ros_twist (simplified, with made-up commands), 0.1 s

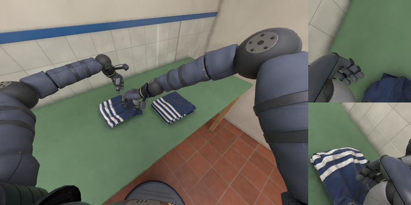R 500 191 91, 5 23 -97, 21 95 24, 43, tips 15 18 124, 21 76 125, 4 76 125, -13 76 122, -28 78 109. L 644 303 88, -22 -2 -98, -97 -8 22, 43, tips 15 -18 124, 21 -75 125, 4 -76 125, -13 -76 121, -27 -78 109. Head 7 46. Camera 130 10 521, 69 8 -72, 12 -99 0

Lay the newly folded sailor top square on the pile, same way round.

right_twist: {linear: {x: 0.007, y: -0.016, z: -0.004}, angular: {x: 0.04, y: -0.04, z: -0.58}}
right_gripper: {position: 0.043}
right_thumb: {thumb_x: 0.000, thumb_y: 0.000, thumb_z: 0.000}
right_index: {index_x: 0.000, index_y: 0.000, index_z: 0.000}
right_middle: {middle_x: 0.000, middle_y: 0.000, middle_z: 0.000}
right_ring: {ring_x: 0.000, ring_y: 0.000, ring_z: 0.000}
right_little: {little_x: 0.000, little_y: 0.000, little_z: 0.000}
left_twist: {linear: {x: 0.002, y: -0.006, z: -0.010}, angular: {x: 0.00, y: 0.01, z: 0.19}}
left_gripper: {position: 0.043}
left_thumb: {thumb_x: 0.000, thumb_y: 0.000, thumb_z: 0.000}
left_index: {index_x: 0.000, index_y: 0.000, index_z: 0.000}
left_middle: {middle_x: 0.000, middle_y: 0.000, middle_z: 0.000}
left_ring: {ring_x: 0.000, ring_y: 0.000, ring_z: 0.000}
left_little: {little_x: 0.000, little_y: 0.000, little_z: 0.000}
head: {pan: 0.00, tilt: 0.00}
